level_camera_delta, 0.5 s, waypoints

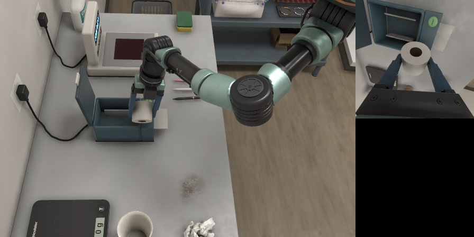R -61 868 609, -19 97 -14, 97 20 11, 59. Camera 1008, 4 83 56, 100 -5 0

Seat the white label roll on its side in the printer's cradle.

R415512535455500499490
